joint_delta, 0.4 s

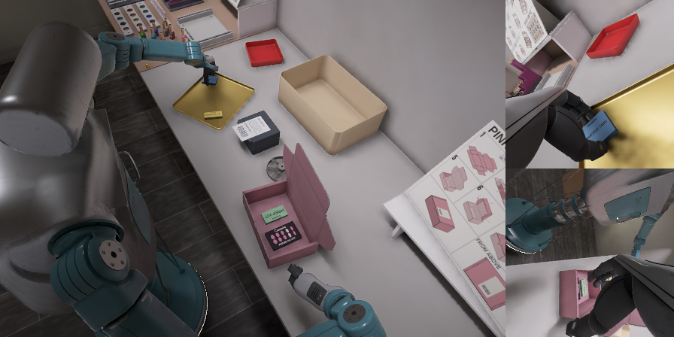R joints 38 48 -10 83 98 -104 -119, 471 -340 180, 39 30 -87, -57 82 3, 73, tips 15 3 124, 21 91 125, 4 90 125. L joints 52 62 -65 59 42 -48 72, 513 622 22, 0 0 -100, -56 -83 0, 40, tips 15 -19 125, 21 -73 126, 4 -74 126. Torso joints 303. Base. Camera 229 -534 1030, 22 53 -81, 93 -38 1

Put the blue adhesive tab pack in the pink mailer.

R501500500500501499501499t500500500i500500500m500500500 L545606497644574479390485t501490498i499507499m500503499 B500500500
